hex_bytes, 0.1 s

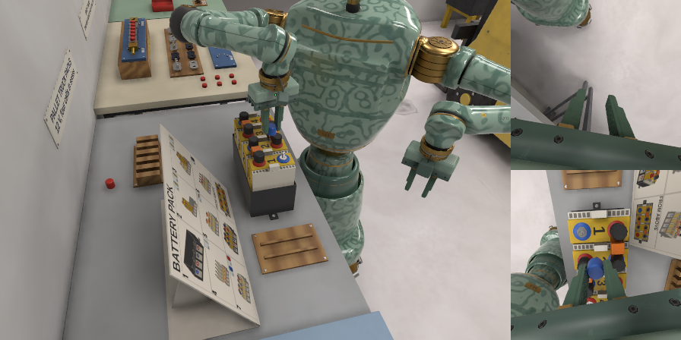R 45 532 738, -1 100 1, -92 0 -40, 23. L 420 655 644, 0 100 0, 81 0 -58, 32. Base. Camera 772, 1 68 74, 100 -1 0

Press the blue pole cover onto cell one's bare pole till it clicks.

89C7CA83E800800800FFF800800800800800800B5C800800800
